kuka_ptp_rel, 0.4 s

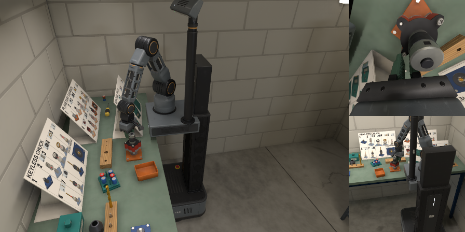R joints -43 20 132 0 28 80, 299 226 108, 0 0 -100, 60 80 0, 14. Torso joints 583. Base. Camera 253 1312 915, -16 -83 -54, -98 19 1

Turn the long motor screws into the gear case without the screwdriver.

PTP_REL {A1 -0.07, A2 -6.26, A3 -0.22, A4 -0.05, A5 6.49, A6 0.12}
